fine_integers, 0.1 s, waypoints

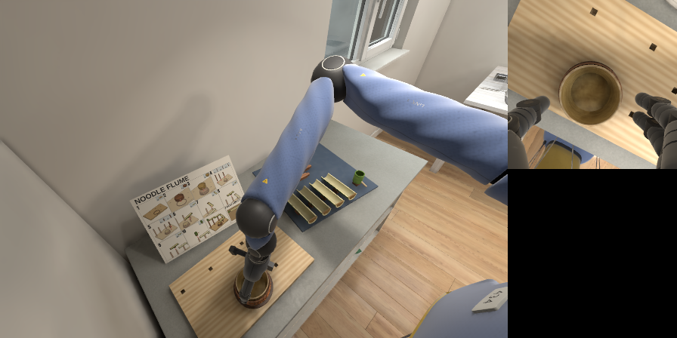R 541 131 905, 13 6 -99, 47 -88 0, 124, tips 0 -74 177, 15 72 178, -15 73 178. Base. Camera 279 275 1678, 59 -41 -69, -62 -78 -7
54105,13088,90486,-30089,-7553,-2198,12449,0,-7425,17657,1517,7223,17800,-1517,7325,17768,0,0,0

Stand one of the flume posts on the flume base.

54093,13067,91103,-30088,-7547,-2046,12513,0,-7464,17687,1517,7318,17784,-1517,7317,17771,3,-3,3
